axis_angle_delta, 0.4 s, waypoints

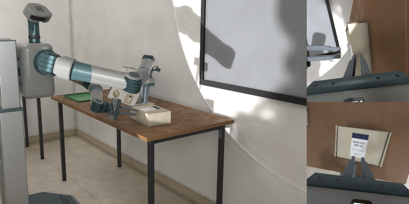R 673 -146 140, 1 20 -98, 0 -98 -20, 25. L 614 -121 67, 96 0 -27, -27 0 -96, 17. Base. Camera -480 -2268 652, 49 85 -21, 87 -50 0

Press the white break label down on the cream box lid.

right position: 0.3 -10.1 6.6; rotation: 0.23 0.30 0.93 1.0; gripper: 6.2
left position: -2.3 10.1 0.7; rotation: -0.78 0.55 0.32 0.1; gripper: 4.6
base: 0.0 -0.1 0.0
